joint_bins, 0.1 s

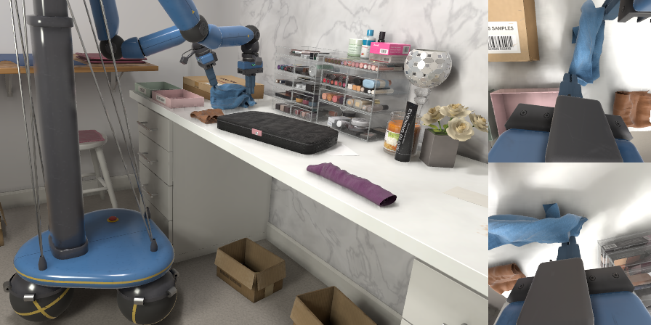R joints -20 37 55 -1 -88 -70, 629 -16 824, 8 0 -100, 100 0 8, 2. L joints -24 2 109 -8 -90 12, 496 61 852, 39 -3 -92, -17 -98 -4, 2. Torso joints 672. Base. Camera -353 -1533 1126, 51 80 -32, 85 -52 6

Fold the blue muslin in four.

128 128 128 128 128 128 9 132 129 129 133 125 136 9 128 128 128 128
